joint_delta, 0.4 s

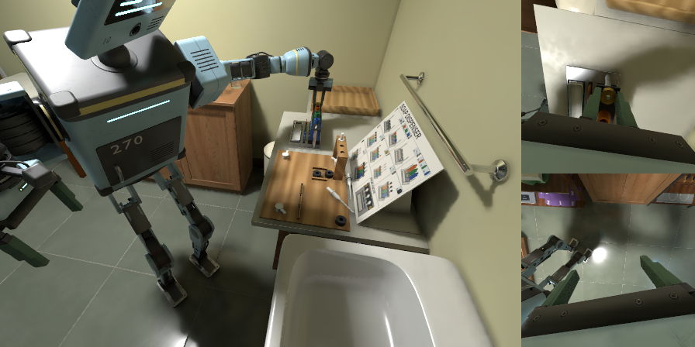R joints 123 70 -69 134 -73 98 -162, 363 -274 296, 10 12 -99, 75 -66 -1, 110. L joints -19 76 60 49 74 -92 -115, 197 844 126, 0 1 -100, 88 47 0, 26. Torso joints 396. Base. Camera 823 -209 657, -54 54 -64, 72 70 -1

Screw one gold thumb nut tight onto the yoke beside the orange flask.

R500499500500500500501500 L502503495494503502507490 B500500500
